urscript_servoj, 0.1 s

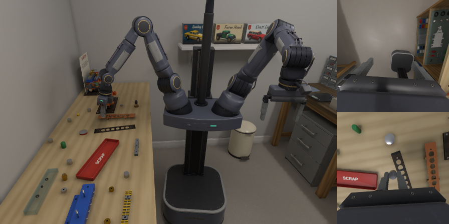R joints 34 7 -35 115 -14 30 30, 185 -570 137, 1 -21 -98, -100 -5 0, 22. L joints -7 23 0 78 -20 83 10, 495 237 321, 0 0 -100, 0 -100 0, 110. Torso joints 574. Base. Camera 1193 -133 697, -88 -6 -47, -7 100 1
servoj([0.5927, 0.1235, -0.6104, 2.0047, -0.2486, 0.5180, 0.5258]) # right
rq_move(203) # right
servoj([-0.1288, 0.3940, -0.0045, 1.3555, -0.3478, 1.4458, 0.1780]) # left
rq_move(0) # left
set_torso([0.574])
set_base([0.000, 0.000, 0.0000])

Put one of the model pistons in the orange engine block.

servoj([0.6984, 0.0883, -0.6573, 1.9813, -0.1591, 0.5491, 0.4247]) # right
rq_move(221) # right
